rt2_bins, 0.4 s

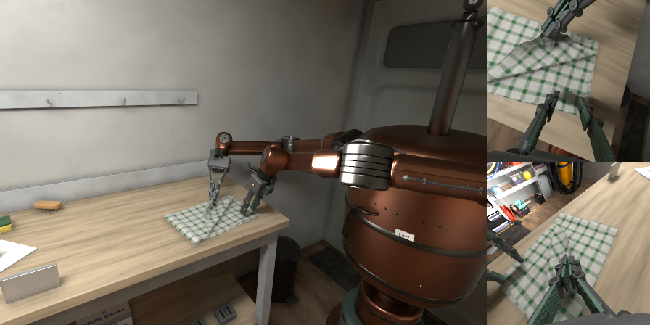R 437 -579 62, 47 53 -71, 78 -62 6, 3. L 340 -450 43, 6 -40 -91, -99 -16 0, 45. Camera 880 291 558, -53 -78 -33, -84 55 5

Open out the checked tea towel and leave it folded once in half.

0 128 128 128 128 128 128 245 124 129 119 128 128 128 171
